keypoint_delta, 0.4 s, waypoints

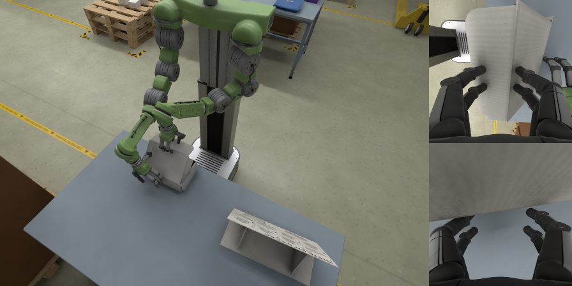R -302 1095 557, 31 94 -14, 85 -34 -41, 90, tips 18 -53 147, 18 53 146, -18 52 147, -18 -53 147. L -194 956 685, 2 100 3, -44 3 -90, 51, tips 19 33 146, 18 -33 147, -18 -33 147, -18 33 146. Base. Camera 1959, 2 80 59, 100 -2 0

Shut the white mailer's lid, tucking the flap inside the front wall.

R505503507496502502504499499t500500500i500500501m500500500r500499500 L510526518484485466479509456t500500501i500500500m500500500r500499500 B500500500
